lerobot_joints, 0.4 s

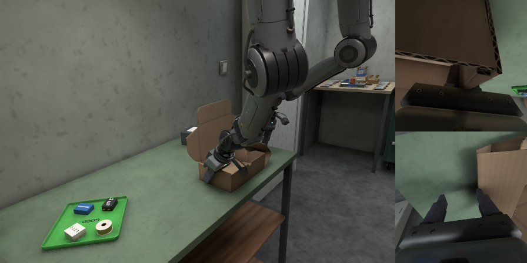R joints -15 9 12 76 -44 -48 30, 298 -286 57, 13 25 -96, 1 97 25, 67. L joints -10 -5 -37 58 29 -21 15, 330 42 24, 54 -1 -84, 1 100 0, 13. Torso joints 774. Base. Camera -206 640 483, 66 -68 -32, -73 -68 -6
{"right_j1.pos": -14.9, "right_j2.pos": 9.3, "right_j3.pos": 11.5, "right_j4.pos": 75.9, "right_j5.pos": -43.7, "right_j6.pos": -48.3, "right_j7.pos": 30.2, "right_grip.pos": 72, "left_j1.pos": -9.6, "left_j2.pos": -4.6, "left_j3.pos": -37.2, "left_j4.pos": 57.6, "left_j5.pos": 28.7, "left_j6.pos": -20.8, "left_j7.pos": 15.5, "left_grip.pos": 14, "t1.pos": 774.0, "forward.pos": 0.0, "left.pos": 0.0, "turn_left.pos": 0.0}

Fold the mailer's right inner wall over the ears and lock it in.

{"right_j1.pos": -17.9, "right_j2.pos": 5.4, "right_j3.pos": 14.9, "right_j4.pos": 77.2, "right_j5.pos": -45.8, "right_j6.pos": -36.2, "right_j7.pos": 28.5, "right_grip.pos": 73, "left_j1.pos": -9.0, "left_j2.pos": -4.8, "left_j3.pos": -37.1, "left_j4.pos": 54.8, "left_j5.pos": 28.2, "left_j6.pos": -18.3, "left_j7.pos": 16.6, "left_grip.pos": 4, "t1.pos": 772.4, "forward.pos": 0.1, "left.pos": 0.0, "turn_left.pos": 0.0}
